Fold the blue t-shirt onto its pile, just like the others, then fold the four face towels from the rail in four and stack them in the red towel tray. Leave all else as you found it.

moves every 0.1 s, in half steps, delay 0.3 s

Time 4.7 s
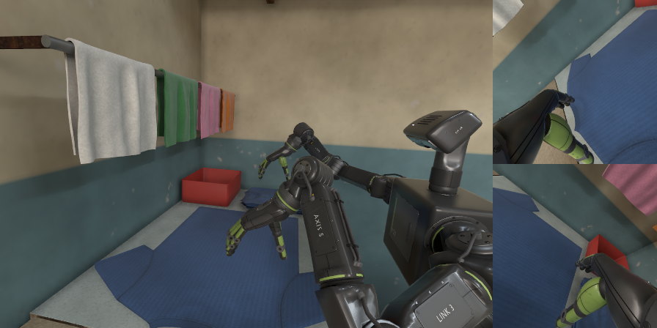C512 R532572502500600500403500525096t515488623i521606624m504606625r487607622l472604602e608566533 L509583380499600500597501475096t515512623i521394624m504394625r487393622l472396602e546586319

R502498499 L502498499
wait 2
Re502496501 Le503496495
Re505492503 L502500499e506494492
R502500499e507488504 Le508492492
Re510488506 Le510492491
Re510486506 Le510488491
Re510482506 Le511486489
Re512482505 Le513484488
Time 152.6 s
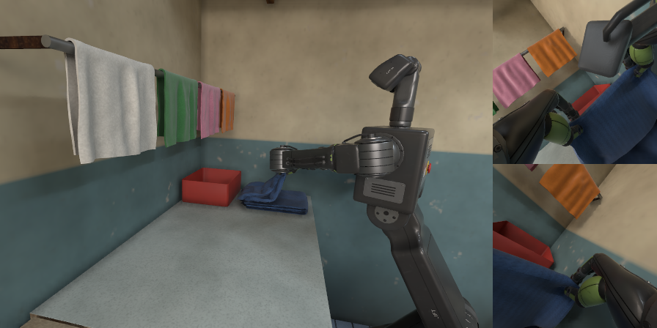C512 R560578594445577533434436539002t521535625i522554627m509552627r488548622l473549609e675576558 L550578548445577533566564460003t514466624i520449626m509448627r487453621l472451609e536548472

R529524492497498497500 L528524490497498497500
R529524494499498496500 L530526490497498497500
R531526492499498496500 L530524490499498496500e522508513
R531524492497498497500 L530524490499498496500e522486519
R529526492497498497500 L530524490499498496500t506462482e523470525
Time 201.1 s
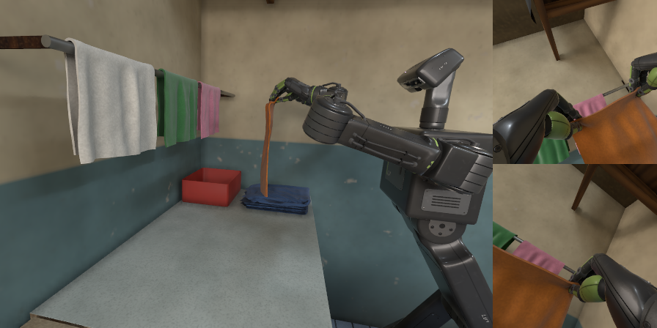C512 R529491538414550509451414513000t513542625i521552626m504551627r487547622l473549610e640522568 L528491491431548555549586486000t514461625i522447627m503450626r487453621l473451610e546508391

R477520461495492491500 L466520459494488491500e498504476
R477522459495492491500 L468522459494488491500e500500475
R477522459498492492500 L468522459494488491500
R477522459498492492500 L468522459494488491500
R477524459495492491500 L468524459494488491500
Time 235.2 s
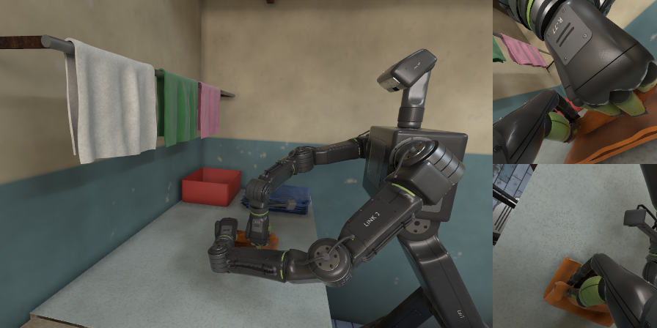C512 R522615450526564572478577440003t514537624i522554626m504556625r487555622l471557610e557549489 L491615458502564577497577436003t514459623i519441627m504441625r487445622l471443610e550585374

Rt500498500i499503500 Lt500502500i500497500
Rt500501500
Ri500499500 Li500501500l500499500
Ri500499500 Li500501500
hold
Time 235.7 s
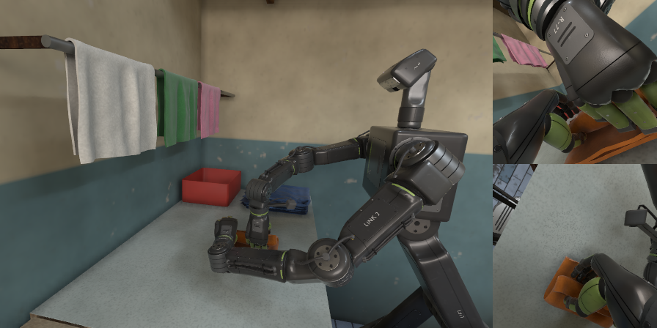C512 R523615450526564572478577440036t515521624i521573625m504572625r488572621l473573610e557549489 L491615458502564577497577436036t515479624i521428625m504428625r487429621l473427609e550585374

hold
hold
hold
hold
hold
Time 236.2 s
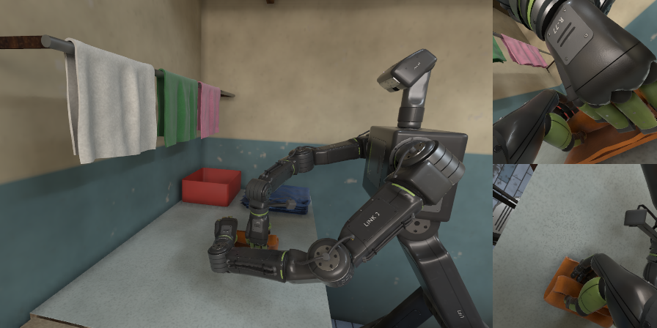C512 R523615450526564572478577440035t515522624i521572625m504572625r488572621l473574610e557549489 L491615458502564577497577436035t516478625i521429625m504428625r487429621l473426609e550585374

hold
R505498505 L503496503
L503496505
L505498505499500498500
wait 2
L502496499
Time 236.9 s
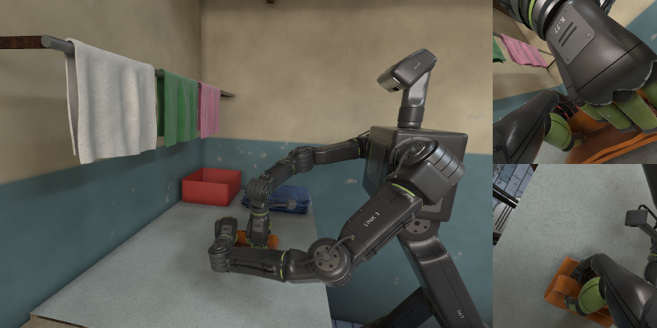C512 R523615450526564572478577440035t515522624i521572625m504572625r488572621l473574610e557549489 L491615459503564577498577436035t516478625i521429625m504428625r487429621l473426609e550585374

hold
hold
hold
hold
hold
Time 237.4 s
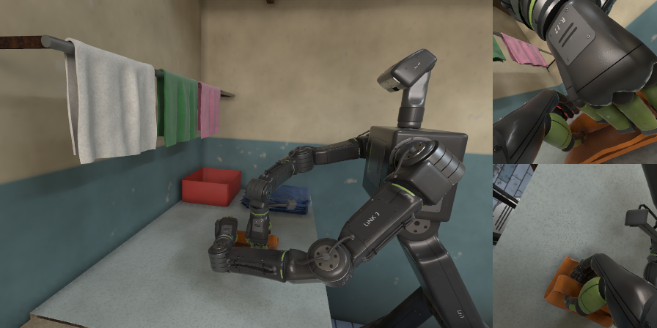C512 R523615450526564572478577440035t515522624i521572625m504572625r488572621l473574610e557549489 L491615459503564577498577436035t516478625i521429625m504428625r487429621l473426609e550585374

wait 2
R504494501494498502500t500492500i500508500m500507500r500508500l500508500 L502490501494500502500t499507500i500492500m500492500r500491500l500493500
R504488501488498503500e501506527 L502484501488502503500
R503478503483498505500t500494500m500506500r500506500e503512541 L504476501482504503500l500494500
R502474506479498508500 L506470500478504502500r500498500
R500472506475498509500 L508468500473506501500
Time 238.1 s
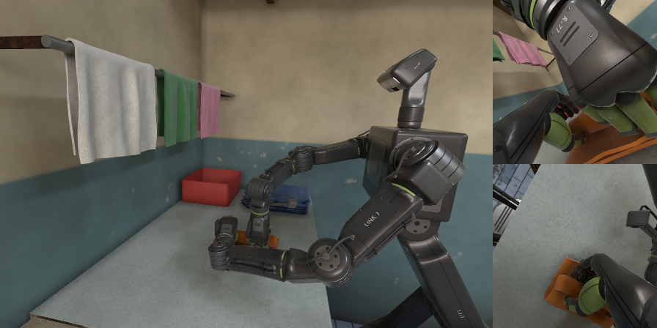C512 R523614450525567570478574437046t515516624i521578625m504577625r488578621l473580610e557549492 L491614459503567574497574433046t515483625i521423626m504422625r487422621l472421609e550584372

R501472504472496510500 L508470500469506502500
R503478505470496510500 L507478502470506504500
R504486507470498510500 L505484505470506504500
R505494509471500508500 L504490507469504502500
R505496511471500508500 L505494511469500502500
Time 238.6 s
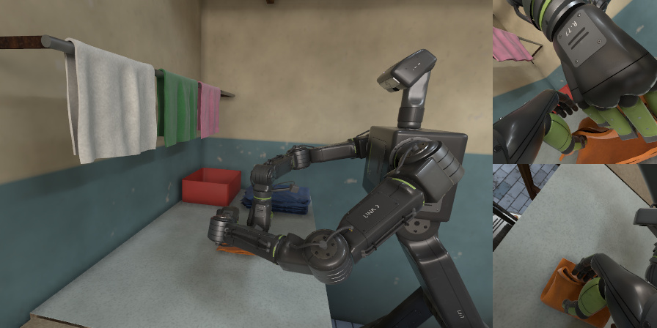C512 R522608450516584552474554420050t515514624i521579625m504579625r488580621l473582610e559551509 L492608458504584554492555417050t515485625i521421625m504420625r487420621l472418609e544575367

R506498515472500510500 L506498515468500504500e475460513
R507500517470500510500 L507498517468500504500e473458522
R507502519470500510500 L507498519470500504500
R508502521472500510500 L508500521470500504500
R508504521471500508500 L507502519468500504500
